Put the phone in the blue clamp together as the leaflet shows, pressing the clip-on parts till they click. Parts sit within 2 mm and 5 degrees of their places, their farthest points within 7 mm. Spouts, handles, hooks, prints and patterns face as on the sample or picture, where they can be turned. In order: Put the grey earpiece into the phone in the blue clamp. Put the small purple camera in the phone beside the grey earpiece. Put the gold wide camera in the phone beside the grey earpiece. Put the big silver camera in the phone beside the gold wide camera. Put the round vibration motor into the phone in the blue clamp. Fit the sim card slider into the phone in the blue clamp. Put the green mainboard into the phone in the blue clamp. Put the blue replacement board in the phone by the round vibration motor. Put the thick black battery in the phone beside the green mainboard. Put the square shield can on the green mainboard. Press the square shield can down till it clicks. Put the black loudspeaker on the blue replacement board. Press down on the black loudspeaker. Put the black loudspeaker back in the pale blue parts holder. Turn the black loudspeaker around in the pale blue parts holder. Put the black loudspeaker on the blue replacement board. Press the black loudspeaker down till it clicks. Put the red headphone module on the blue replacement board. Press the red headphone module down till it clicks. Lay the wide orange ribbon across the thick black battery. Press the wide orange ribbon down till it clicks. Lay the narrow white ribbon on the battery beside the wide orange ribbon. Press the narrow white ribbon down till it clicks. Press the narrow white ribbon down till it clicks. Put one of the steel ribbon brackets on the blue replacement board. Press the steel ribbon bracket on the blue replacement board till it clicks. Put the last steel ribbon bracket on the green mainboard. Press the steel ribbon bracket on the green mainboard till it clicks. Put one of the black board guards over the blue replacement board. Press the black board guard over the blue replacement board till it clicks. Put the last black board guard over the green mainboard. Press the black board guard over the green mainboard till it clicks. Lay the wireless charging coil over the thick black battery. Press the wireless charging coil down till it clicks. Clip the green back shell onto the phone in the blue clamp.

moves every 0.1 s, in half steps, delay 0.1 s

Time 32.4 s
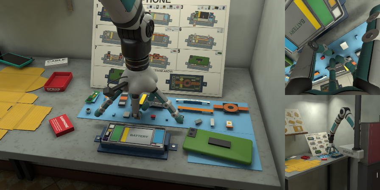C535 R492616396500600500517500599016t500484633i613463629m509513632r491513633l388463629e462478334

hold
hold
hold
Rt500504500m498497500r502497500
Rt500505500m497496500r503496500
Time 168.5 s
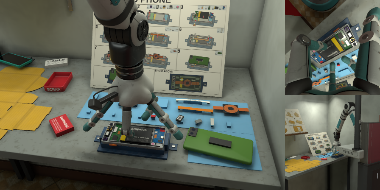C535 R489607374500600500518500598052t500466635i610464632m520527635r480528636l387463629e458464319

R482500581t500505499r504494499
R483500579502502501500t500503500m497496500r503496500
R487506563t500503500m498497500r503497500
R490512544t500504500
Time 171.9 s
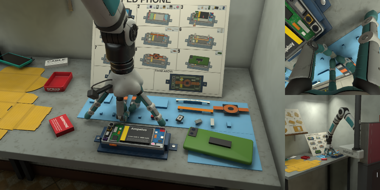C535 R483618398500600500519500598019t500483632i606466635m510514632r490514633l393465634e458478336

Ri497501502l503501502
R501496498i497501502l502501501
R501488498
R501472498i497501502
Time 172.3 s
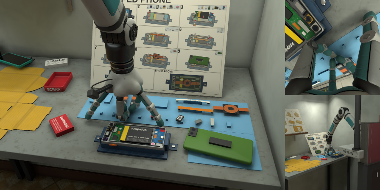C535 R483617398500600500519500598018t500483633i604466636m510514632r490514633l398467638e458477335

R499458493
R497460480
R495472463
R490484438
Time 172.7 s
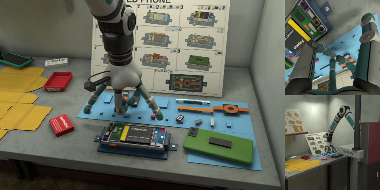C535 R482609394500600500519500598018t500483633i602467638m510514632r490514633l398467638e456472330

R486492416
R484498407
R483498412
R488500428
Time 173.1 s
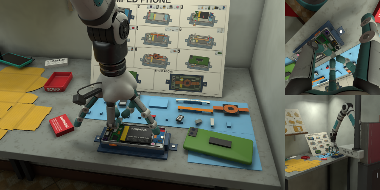C535 R479609376500600501519499598018t500483633i602467638m510514632r490514633l398467638e454464321

R491502448
R495508470
R498514487
R500514496
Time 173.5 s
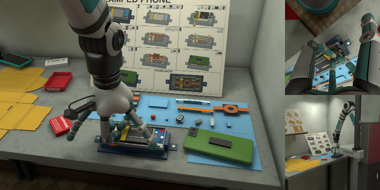C535 R477611369500600500519500598018t500483633i602467638m510514632r490514633l398467638e454463318

R501508498
hold
hold
hold
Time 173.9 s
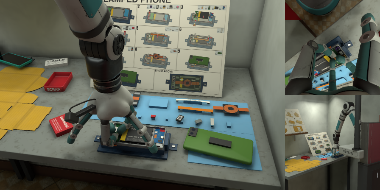C535 R477612369500600500519500598018t500483632i602467638m511514633r490514633l398467638e454463319

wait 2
Rt500501499m499499499r501500499
Rt500501500m500499500r500499500
Rt500499500m500501500r500501500
Rm501501500r499501500
Rt500498500
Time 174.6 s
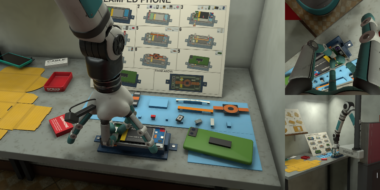C535 R477612369500600500519500598019t500483632i602467638m511515633r490514633l398467638e454463319

Rt500497500m501502500r498502500
Rm501501500
Ri501500500r499501500
R499492497
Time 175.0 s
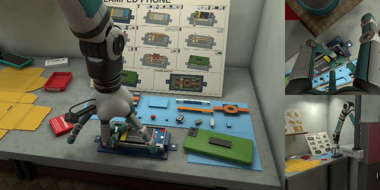C535 R477612369500600500519500598024t500480632i602467638m512516633r488516633l398467638e454463319

R499480497
R501472503i504499497l495498497
R504470514i505498496l492497494
R507476529i507497493l492497494
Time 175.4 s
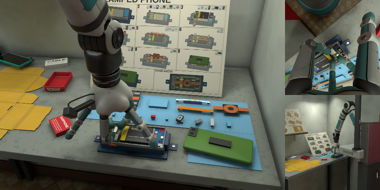C535 R477608370500600500519500598024t500480632i605466636m512516633r488516633l395466636e453462317

R511486544i504498496l495498495
R510494546i504499497
R508496536i502500498
R505494521i504499497l496499496
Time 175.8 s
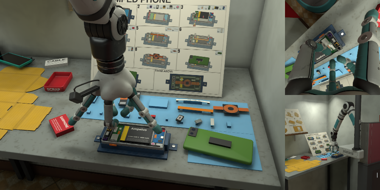C535 R479605379500600500519500598024t500480632i608465633m512516633r488516633l391465633e453463319

R502496508i504499496l496499496
hold
hold
hold
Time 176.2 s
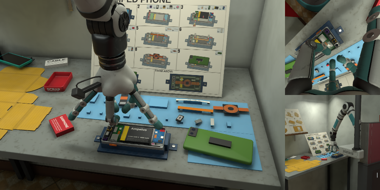C535 R479605381500600500519500598024t500480632i612464629m512516633r488516633l391465633e453464321

hold
R502500496t500496500m502503500r498503500
R502502496t500493500m504506500r496506500
R499504497t500490500m506508500r494508500
Rt500489503m507509503r493509503
R501502498t500489507m507510507r493510507
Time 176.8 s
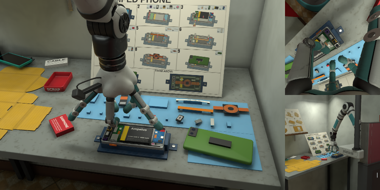C535 R479606381500600500519500598039t500472632i613463629m516522633r484522633l391465633e454464321

R501504498t500489510m507510510r493510510
R501504498t500489511m504507509r495507509
R501502498t500491508m505508508r495507508
R502502496t500495504
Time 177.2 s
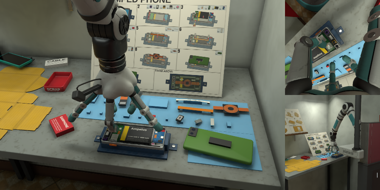C535 R479607381500600500519500598065t500459643i613463629m524532642r476532642l391465633e454465322

R502504496r498503502
R499506497
R501510498
R501512498
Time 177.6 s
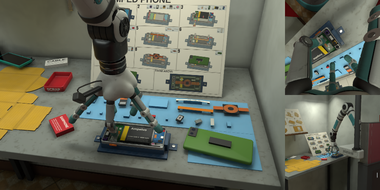C535 R480608381500600500519500598076t500454647i613463629m527538647r473537647l391465633e454465322

R501516498
R501524498
R501530498t500499501
R501534498
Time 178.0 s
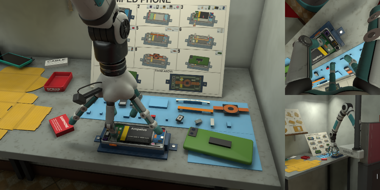C535 R479609381500600498519502598076t500455645i613463629m527538647r473537646l391465633e455467325

R501538498t500498502
R500536500507500499500t500497503
Rt500497504
Rt500496505
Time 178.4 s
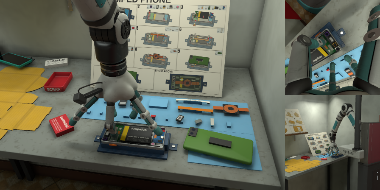C535 R479610380499600495520505598075t500456644i613463629m527538647r473537646l391465633e455468326

R501534498
Rt500496505
hold
hold
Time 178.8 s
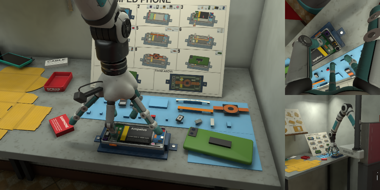C535 R479610381499600494520506598075t500455646i613463629m527538647r473537646l391465633e455468326

Rt500495504
R501536498t500495504
R499526497
R500516496t500495504
R500506496
R500496496
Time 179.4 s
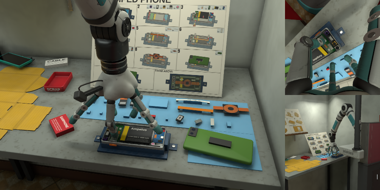C535 R480609381499600495520505598076t500455648i613463629m527538647r473537646l391465633e455467325

R500488496t500495501
R503480495
R510478494t500501498
R516482495t500503497
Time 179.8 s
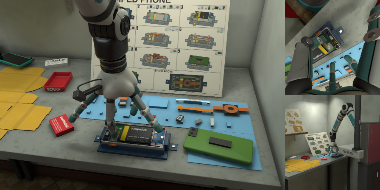C535 R480607381500600499520502598079t500450650i613463629m527538647r473537646l391465633e454465322

R514490496t500503497
Rt500502498
hold
hold
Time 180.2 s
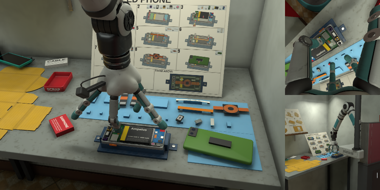C535 R482604380500600500520500598076t500454646i613463629m527538647r473537646l391465633e454464320

hold
R511500501500492500500t500503499m498496497r502497498
R522500505503480499500t500506495m496493493r504495494
R540500510503466499500t500509492m494491490r506492491
R552500512501454498500t500511489m494492489r506492489
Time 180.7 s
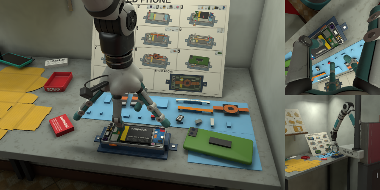C535 R485604381500600501509499600066t500458643i613463629m524532642r476533643l391465633e456465321

R561500517501446498500t500511491m494492492r506492492
R563500518504444497500t500510494m494492495r506492495
R565500519504442497500m494492498r506491498
R566498517502440496500m494492499r506492499
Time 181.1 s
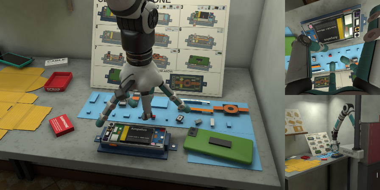C535 R498605385501600502470498595040t500472633i613463629m516522633r483523633l391465633e463469323

R566500517500440496500t500503500m497496500r503495500
R565500519503442495500t500505500m497496500r503496500
R560500519503446495500t500506500m498497500r502497500
R553502515502452496500t500505500
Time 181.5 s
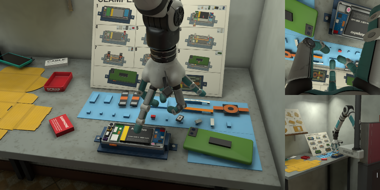C535 R511605389502600504436498577028t500476633i613463629m512517633r488517633l391465633e468473325

R543512509502462496500t500504500
R530524507502472496500t500503498i499500501m498497498r503496498l497499497
R516528504499484497500t500501500i500499500m499500500r501499500l496498496
R506526501t500501499i500500501m499499499r501499499
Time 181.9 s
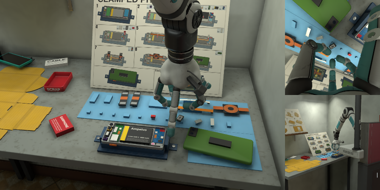C535 R521609392503600505415500553019t500482632i612463629m510514632r490513632l391465633e473479328

R499514497t500501501m501501501r499501501
R499504497l496499496
Rt500500501i500500499
hold
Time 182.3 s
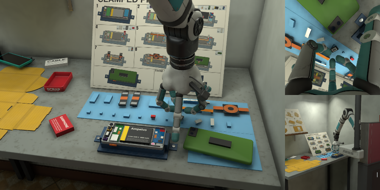C535 R521611392503600505415500552018t500483632i612464630m510514632r490514633l389464631e474480329

Ri503499497
Ri502499498
R499498497
Ri503499497
R499500497
R497512494
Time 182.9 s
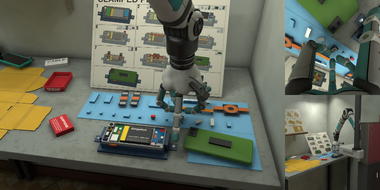C535 R521611392503600505415500552019t500482633i610464631m511514632r490514633l389464631e474480329

R494522490502502501500
R495526493
R498522495
R499512497
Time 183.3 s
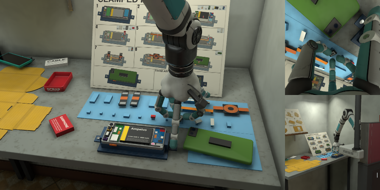C535 R520617391503600505415500553019t500482633i611464631m511514632r490514633l389464631e475482330

hold
hold
Rt500502500i502500498m499499500r501498500l498499498
Rt500505500m497496500r503496500
Rt500505500
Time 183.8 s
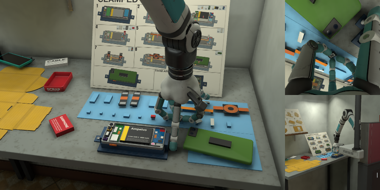C535 R520617391503600505415500553018t500483633i611464631m510514633r490513633l389464631e475482330

Rt500505500m497496500r503497500
Rt500501498i502499498m499499498r501498498l499500499
Rt500502497i500499500m499498497l501501501
Ri498500501r501497497l503501502
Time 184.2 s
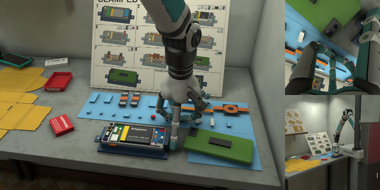C535 R520617391503600505415500553013t500485633i610464632m508512633r492512633l390464631e475482330

Rt500502499i498501502m501499499r500498498l503501502
Ri498501502
Ri496501503r500497498l499500499
Ri498501501
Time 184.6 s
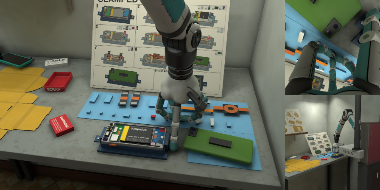C535 R520617391503600505415500553013t500485633i607465634m509512632r492512633l396466637e475482330

hold
R501496498i497501502
R501488498i496501503
R499468497
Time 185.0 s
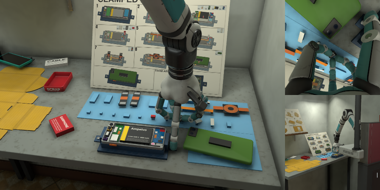C535 R520616391503600505415500553013t500485633i604466636m509512632r492512633l397467637e475482330

R497452494500498500500
R490454481500494500500
R481468463499488502500
R468484437500478504500
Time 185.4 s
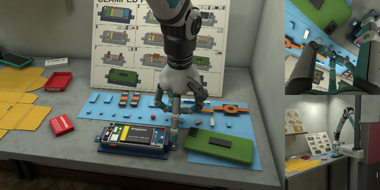C535 R519609388503600505414500551013t500485633i602467638m509512632r492512633l397467637e473477326

R456494417501470507500t500503497r499497499l497499498
R452498411503466506500
R455498415503468506500
R464502431502476505500
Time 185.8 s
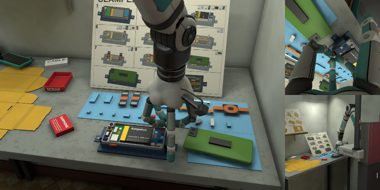C535 R508607370497600507404495528014t500485632i602467638m509512632r492512633l394466636e468466315

R475506453501484503500
R486514475501490503500
R495522488
R498520495
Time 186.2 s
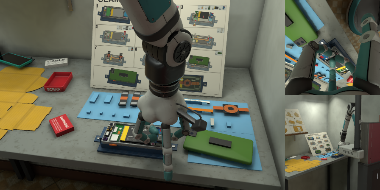C535 R505610363494600508402493519014t500485632i602467638m509512632r492512633l394466635e468465313

R501510498
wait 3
Rt500501500m501498500
hold
hold
Rm500499500r500498499
Rt500500499m500500499r501500500
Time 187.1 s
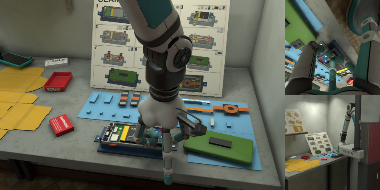C535 R505612363494600508402493519014t500486631i602467638m509513633r491512633l394466635e469466314

Rt500499500m500501500r500501500
R498502499m501501500r499501500
Rt500498501m501501500r498501500
Rt500498501m502502501r498502500
Rt500497501
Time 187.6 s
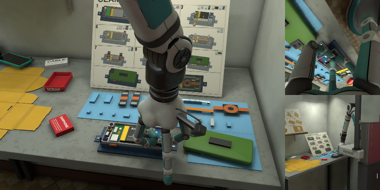C535 R504612363494600508402493520016t500485631i602467638m509513632r491513633l394466635e469466314

hold
R501492498t500499500m501502501
R501478498
R497470496499494497500i504499497r499501500l498499498
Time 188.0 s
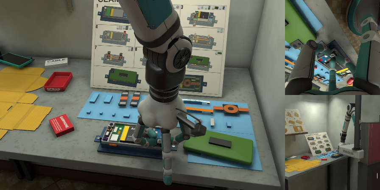C535 R504612363494600507402493520020t500482632i602467638m510514632r490515633l394466635e469466314

R493468492499482497500t500500501i507498495l496498496
R486476488499468497500t500499501i508497493m500499500l495498495
R483484484498452495500i507498494l495498496
R478492482498442492500r500499499
